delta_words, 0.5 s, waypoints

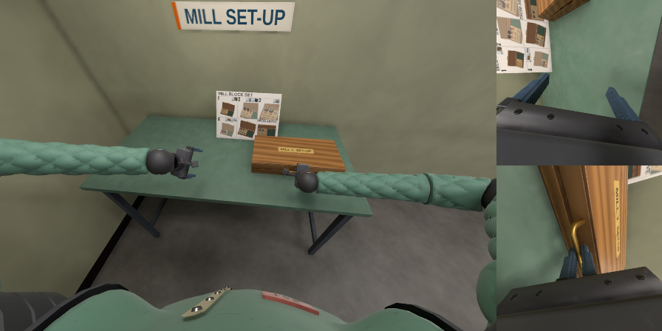R 257 661 559, 9 63 77, 7 -78 62, 10. L -238 548 518, 28 71 65, -28 71 -65, 108. Base. Head 3 47. Camera 1587, 0 74 68, 100 0 0

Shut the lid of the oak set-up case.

R left 1 down 7 away 1 tipaway 1 tipleft 1 close 3 L right 0 tipaway 0 B500500500 E501499
